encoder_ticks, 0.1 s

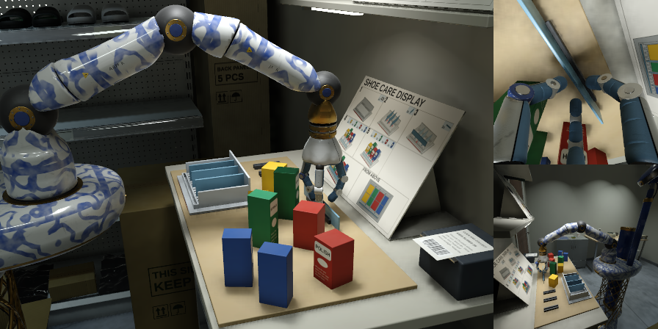R joints 15 59 -6 62 6 59 49, 634 -185 912, 0 0 -100, 34 -94 0, 30, tips 0 -22 147, 21 12 146, -20 12 146. Torso joints 595. Base. Camera 62 -1067 1388, 38 86 -35, 91 -42 -4
2217,2719,1979,2753,2119,2723,2603,30,0,-22,147,21,12,146,-20,12,146,595,0,0,2048

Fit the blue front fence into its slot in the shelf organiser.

2218,2731,1980,2755,2120,2710,2602,21,0,-16,147,17,10,146,-17,10,146,595,0,0,2048
